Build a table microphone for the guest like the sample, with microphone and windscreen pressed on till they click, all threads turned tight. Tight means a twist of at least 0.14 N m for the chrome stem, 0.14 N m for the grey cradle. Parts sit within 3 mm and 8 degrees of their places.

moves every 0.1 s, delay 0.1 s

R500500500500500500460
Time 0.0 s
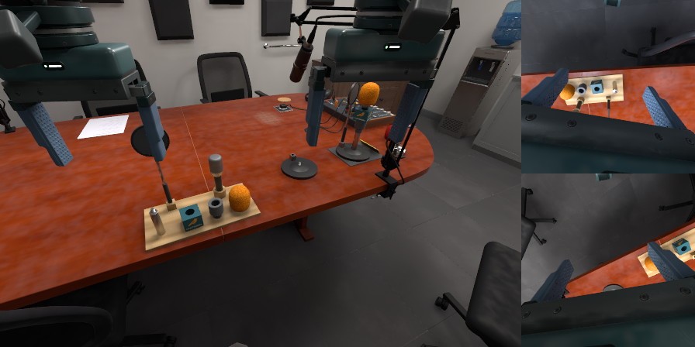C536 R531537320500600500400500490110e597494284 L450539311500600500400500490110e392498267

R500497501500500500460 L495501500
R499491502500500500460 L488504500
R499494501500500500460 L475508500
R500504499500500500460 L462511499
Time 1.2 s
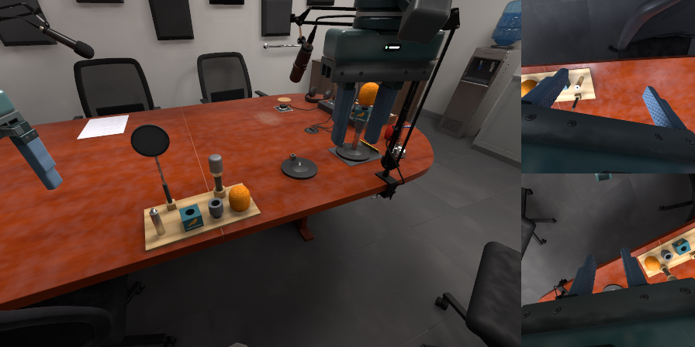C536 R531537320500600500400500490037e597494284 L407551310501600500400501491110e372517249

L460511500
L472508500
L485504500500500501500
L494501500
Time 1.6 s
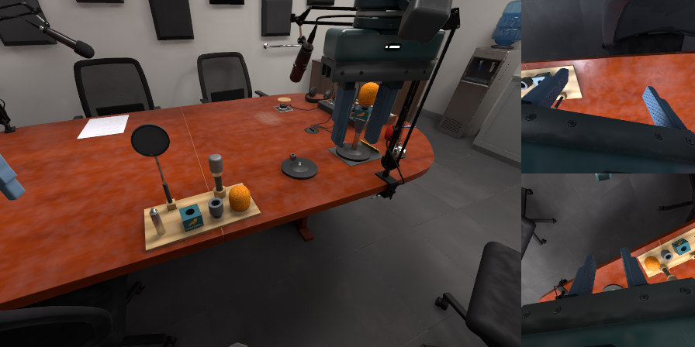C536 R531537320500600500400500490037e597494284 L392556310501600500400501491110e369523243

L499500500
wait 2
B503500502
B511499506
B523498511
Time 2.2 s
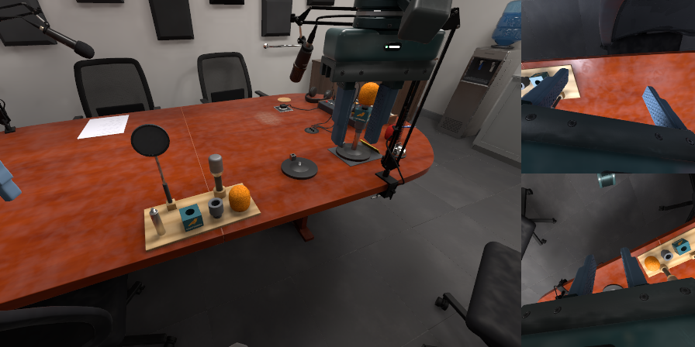C536 R531537320500600500400500490037e597494284 L391556310500600500400500491110e368524243

B535498517
B544498523
B553498528
B560497531
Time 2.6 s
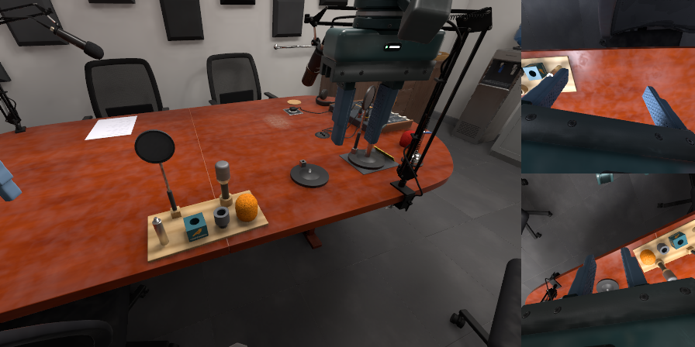C536 R531537320500600500400500490037e597494284 L391556310500600501400500491110e368524243

B565497533
B567497534
B568497535
B567497534
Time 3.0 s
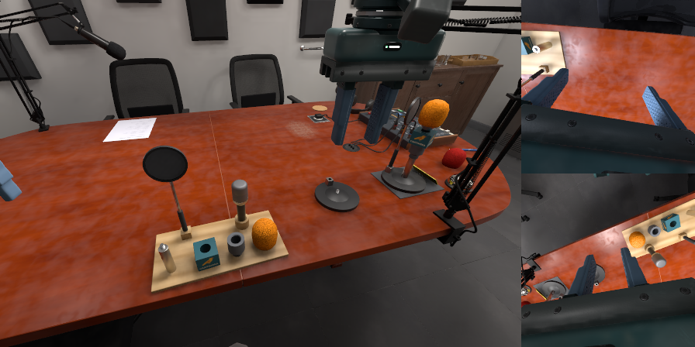C536 R531537320500600500400500490037e597494284 L391556310500600500400500490110e368524243

B563497532
B558498530
B549498526
B542498522
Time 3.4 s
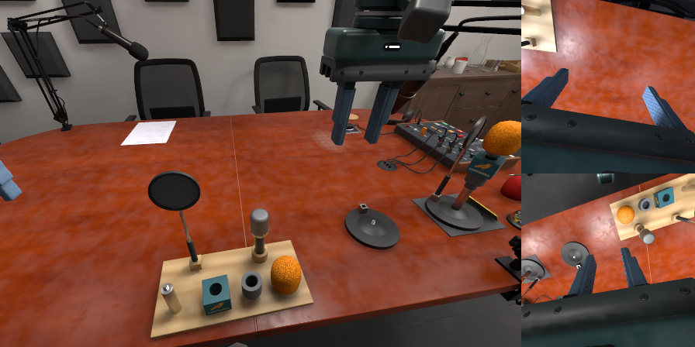C536 R531537319500600499400500490037e597494283 L391556310500600500400500490110e368524242

B531498516
B520499510
B509499505
hold
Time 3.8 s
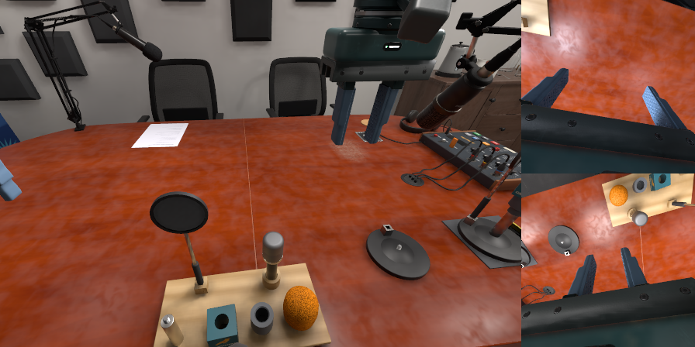C536 R531537319500600499400500490037e597494283 L391556310500600500400500490110e369524242

hold
hold
hold
hold
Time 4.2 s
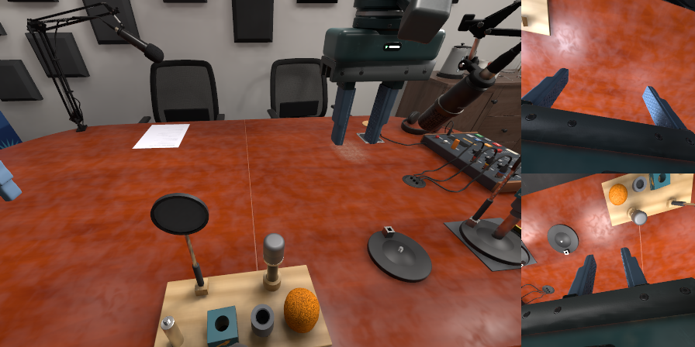C536 R531537320500600500400500490037e597494284 L391556310500600500400500491110e369524243

hold
R494504497500498500500
R487510494500496500500
R476520489501492500500
R466529485501488500500
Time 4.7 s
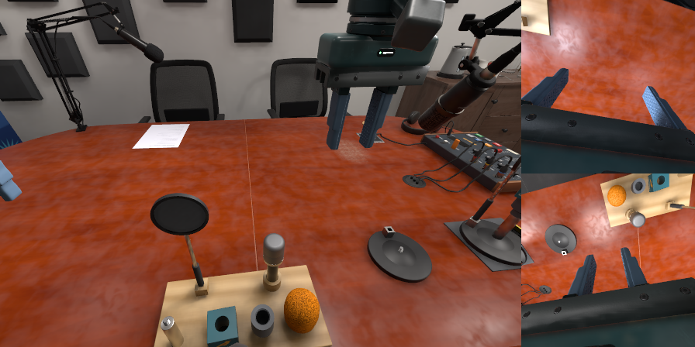C536 R529539318500600500401500487037e596494285 L391556310500600500400500491110e368524243

R458536480501484500500e476499516
R455539478502482501500e470498517
R454540477502481501500e466500519
R454540478502481501500e461504521
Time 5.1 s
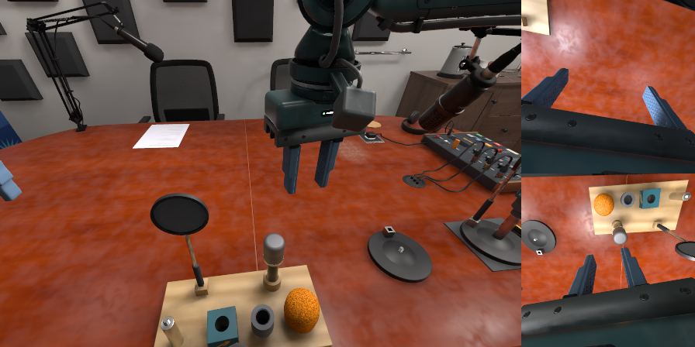C536 R512553310500600502406501466037e586494291 L391556310500600500400500490110e369524243

R453541479501480501500e455507521
R452541480501480501500e451510520
R452541482501480501500e448514519
R452541483500479500500e445518516
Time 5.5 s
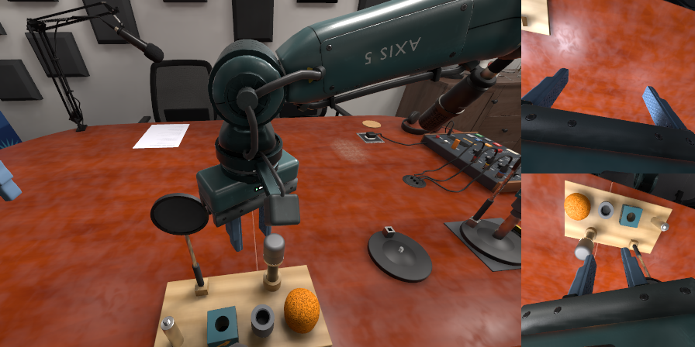C536 R493570301498600503419500441037e567496300 L391556310500600500400500490110e369524243

R452542484499479500500e443523513
R452542486499479499500e444526509
R456540489499481499500
R460536491499483499500
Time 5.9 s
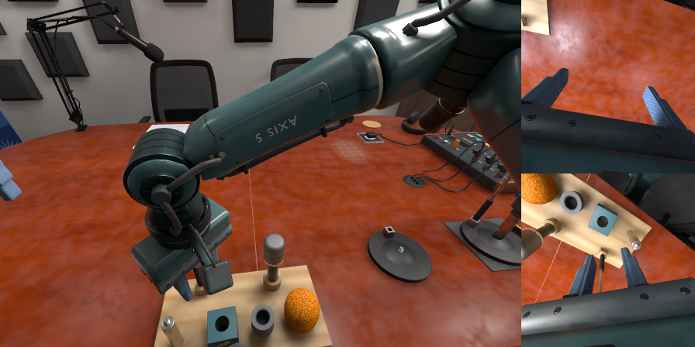C536 R473588293498600501441500419037e543505305 L391556310500600500400500490110e369524243

R471527494499487499500
R482517497500491499500
R492508500
hold
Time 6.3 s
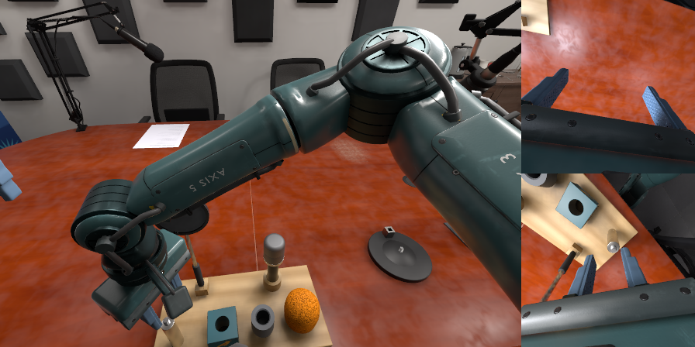C536 R460600289500600500458500409037e528515305 L391556310500600500400500491110e369524243

hold
R501500500500500500500
hold
hold
R499507498
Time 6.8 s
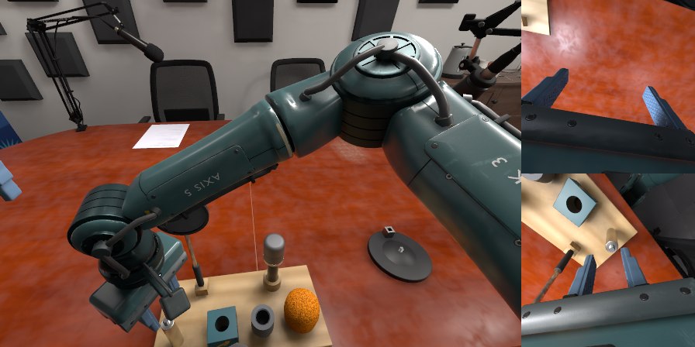C536 R460600290500600500459500409037e528516305 L391556310500600500400500491110e369524243

R498515496500500501500
R498526496
R499533498
R500536499
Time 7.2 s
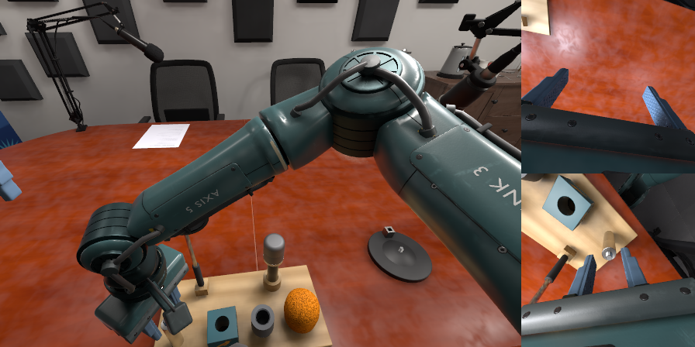C536 R459608288499600500459500409037e526519306 L391556310500600500400500490110e368524243

R500532500e497525505
R500522500e498521504
R500512501e499512502
R500504500
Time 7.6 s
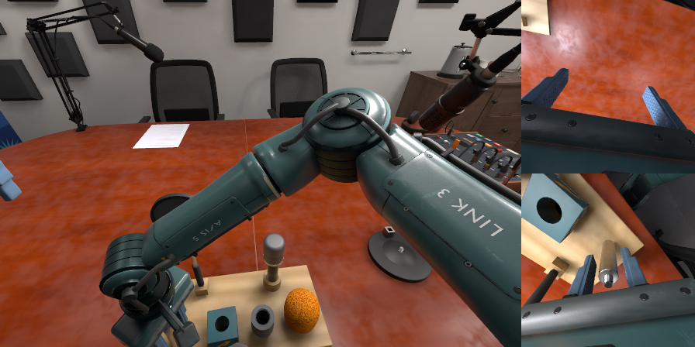C536 R459619288499600500459499409037e524528307 L391556310500600500400500490110e368524243

R500501500500499500500
R500500500
R500500500500500500462
hold
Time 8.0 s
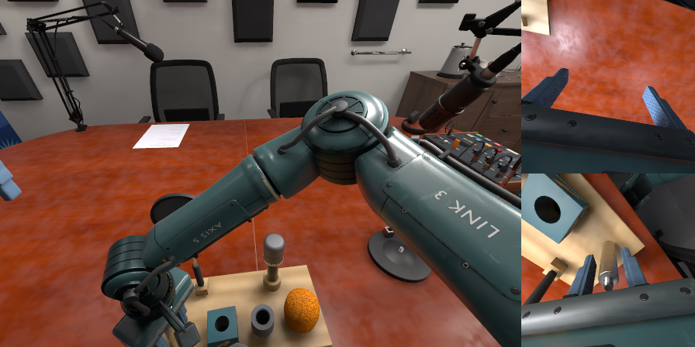C536 R459620288499600500460499409036e523529307 L391556310500600500400500490110e369524243

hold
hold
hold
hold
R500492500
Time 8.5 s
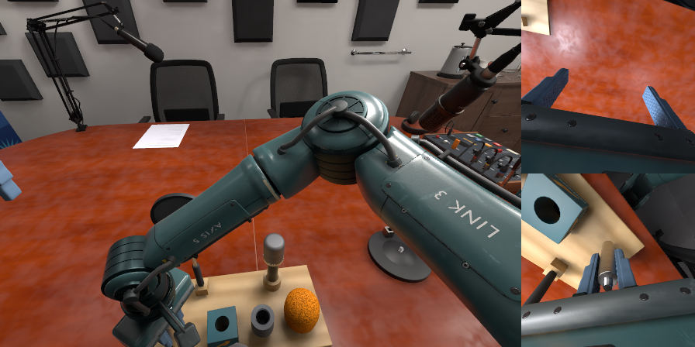C536 R459620288499600500459499409021e523529307 L391556310500600500400500491110e369524243

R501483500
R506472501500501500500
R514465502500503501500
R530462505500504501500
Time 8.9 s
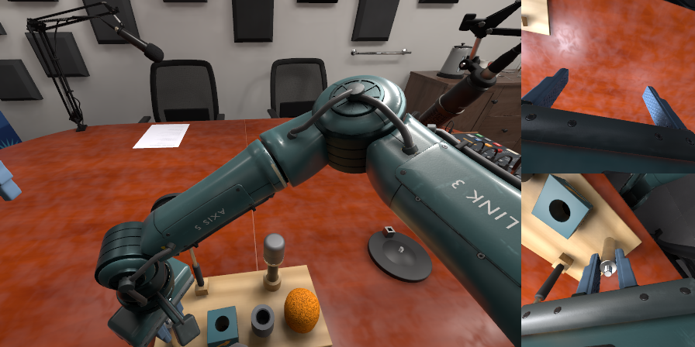C536 R461612288499600500458500409023e526525307 L391556310500600500400500491110e369524243

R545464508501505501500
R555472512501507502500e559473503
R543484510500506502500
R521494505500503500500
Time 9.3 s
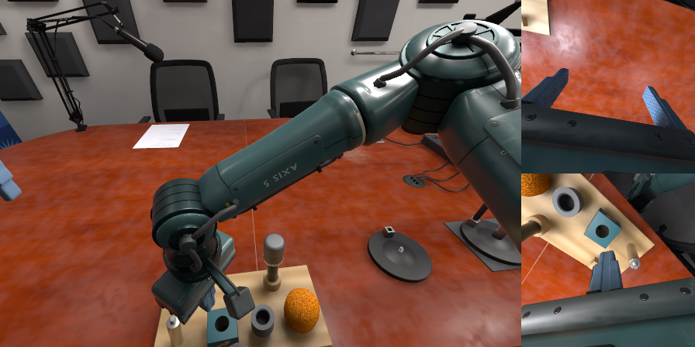C536 R479598293496600502451500413000e545514310 L391556310500600500400500490110e368524243

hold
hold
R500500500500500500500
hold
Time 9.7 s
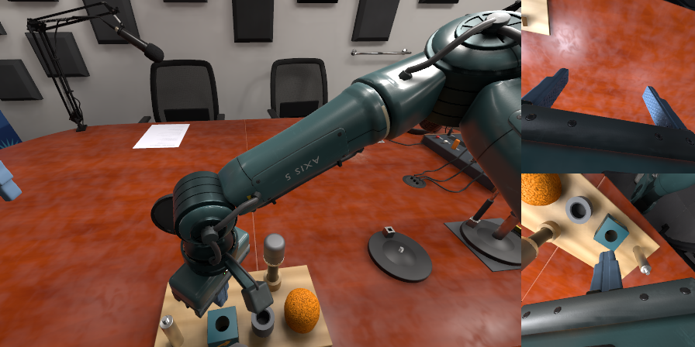C536 R482598293496600502450500414000e551512310 L391556310500600500400500490110e369524243

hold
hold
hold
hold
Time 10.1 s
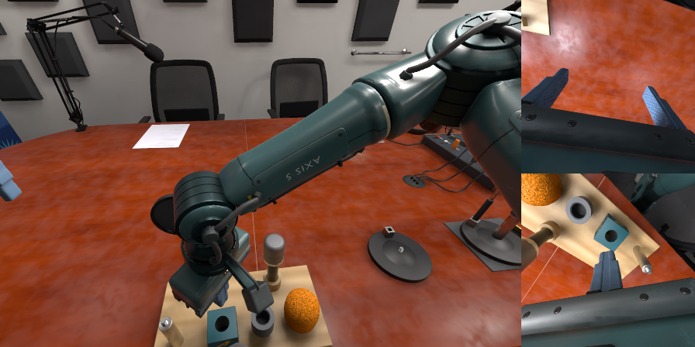C536 R482598293496600502450500414000e551512310 L391556310500600500400500490110e369524243

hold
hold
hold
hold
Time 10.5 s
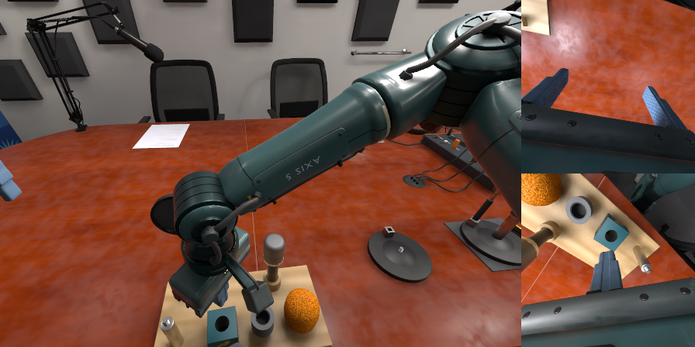C536 R482598293496600502450500414000e551512310 L391556310500600500400500491110e369524243

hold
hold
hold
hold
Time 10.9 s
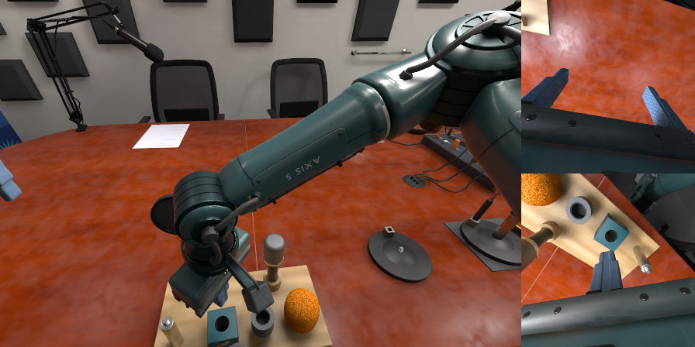C536 R482598293496600502450500414000e551512310 L391556310500600500400500491110e369524243

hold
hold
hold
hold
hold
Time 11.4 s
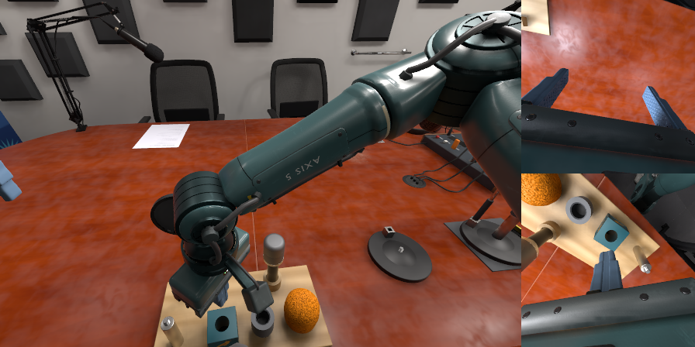C536 R482598293496600502450500414000e551512310 L391556310500600500400500491110e369524243

R494500498500499500538
R487500495
R474501491500497499500
R464503488499496499500
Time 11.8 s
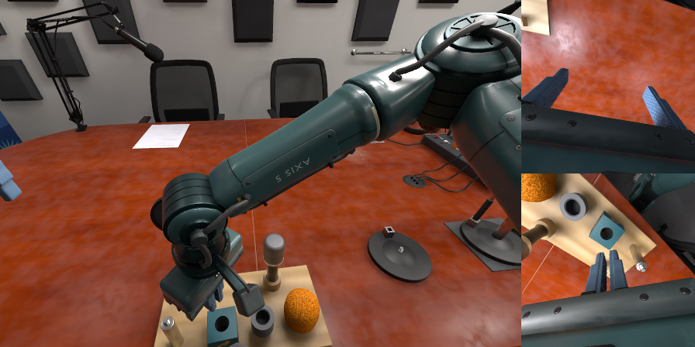C536 R478598292496600502451500413011e549512309 L391556310500600500400500490110e368524243

R458507490499495498500
R459510495499494498500
R469510498499495498500
R481507499500497499500
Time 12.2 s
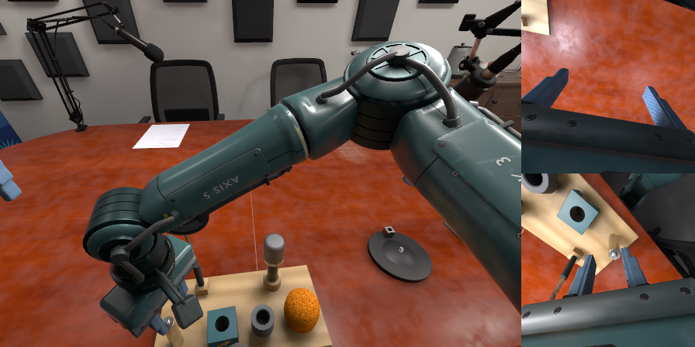C536 R462601288499600500458500409038e532518308 L391556310500600500400500490110e369524243

R492503500e490500496
R498501500
hold
hold
